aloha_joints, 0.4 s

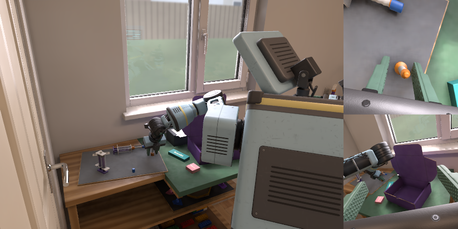R joints 69 17 -5 139 -99 78 5, 395 -65 1179, 28 96 -7, 96 -28 -4, 110. L joints 122 6 111 118 -56 -69 86, 319 623 827, 32 27 -91, 65 -76 0, 35. Torso joints 389. Base. Camera -729 179 1484, 89 28 -36, 31 -95 1
[2.121, 0.111, 1.946, 2.067, -0.970, -1.209, 1.494, 0.32, 1.208, 0.289, -0.092, 2.429, -1.733, 1.367, 0.087, 1.00, 0.389, 0.000, 0.000, 0.000]

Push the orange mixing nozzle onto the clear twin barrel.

[2.116, 0.113, 1.951, 2.062, -0.963, -1.206, 1.493, 0.00, 1.207, 0.289, -0.092, 2.429, -1.733, 1.367, 0.087, 1.00, 0.389, 0.000, 0.000, 0.000]
